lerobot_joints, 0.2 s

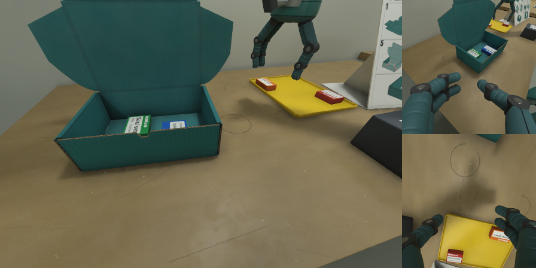R joints 64 80 -53 102 89 -87 30, 451 -370 122, 0 1 -100, 100 10 0, 88, tips 0 -53 145, 12 52 147, -12 52 146. L joints 40 101 -45 121 144 -31 23, 418 242 192, 34 -74 -58, -91 -42 0, 27, tips 0 23 145, 12 -22 146, -12 -22 146. Torso joints 473. Base. Head -26 40. Camera 184 -37 234, 69 -34 -64, -44 -90 0
{"right_j1.pos": 63.5, "right_j2.pos": 80.4, "right_j3.pos": -52.5, "right_j4.pos": 101.6, "right_j5.pos": 89.4, "right_j6.pos": -86.6, "right_j7.pos": 30.2, "right_grip.pos": 70, "right_thumb_x.pos": 0.0, "right_thumb_y.pos": -53.2, "right_thumb_z.pos": 145.1, "right_index_x.pos": 11.5, "right_index_y.pos": 52.0, "right_index_z.pos": 146.6, "right_middle_x.pos": -11.5, "right_middle_y.pos": 52.1, "right_middle_z.pos": 146.5, "left_j1.pos": 40.5, "left_j2.pos": 100.6, "left_j3.pos": -44.6, "left_j4.pos": 120.7, "left_j5.pos": 144.4, "left_j6.pos": -30.8, "left_j7.pos": 23.2, "left_grip.pos": 22, "left_thumb_x.pos": 0.0, "left_thumb_y.pos": 22.7, "left_thumb_z.pos": 145.2, "left_index_x.pos": 11.5, "left_index_y.pos": -22.1, "left_index_z.pos": 146.4, "left_middle_x.pos": -11.5, "left_middle_y.pos": -21.7, "left_middle_z.pos": 146.2, "t1.pos": 473.1, "forward.pos": 0.0, "left.pos": 0.0, "turn_left.pos": 0.0, "pan.pos": -26.1, "tilt.pos": 40.1}

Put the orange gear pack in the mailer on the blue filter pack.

{"right_j1.pos": 65.1, "right_j2.pos": 75.4, "right_j3.pos": -53.6, "right_j4.pos": 82.3, "right_j5.pos": 87.9, "right_j6.pos": -86.6, "right_j7.pos": 23.2, "right_grip.pos": 70, "right_thumb_x.pos": 0.0, "right_thumb_y.pos": -52.8, "right_thumb_z.pos": 145.0, "right_index_x.pos": 11.5, "right_index_y.pos": 52.3, "right_index_z.pos": 146.4, "right_middle_x.pos": -11.5, "right_middle_y.pos": 52.3, "right_middle_z.pos": 146.3, "left_j1.pos": 40.4, "left_j2.pos": 100.7, "left_j3.pos": -44.6, "left_j4.pos": 120.7, "left_j5.pos": 144.5, "left_j6.pos": -30.8, "left_j7.pos": 23.1, "left_grip.pos": 22, "left_thumb_x.pos": 0.0, "left_thumb_y.pos": 22.9, "left_thumb_z.pos": 145.7, "left_index_x.pos": 11.5, "left_index_y.pos": -22.0, "left_index_z.pos": 146.9, "left_middle_x.pos": -11.5, "left_middle_y.pos": -21.6, "left_middle_z.pos": 146.7, "t1.pos": 473.2, "forward.pos": 0.0, "left.pos": 0.1, "turn_left.pos": 0.0, "pan.pos": -26.0, "tilt.pos": 40.1}
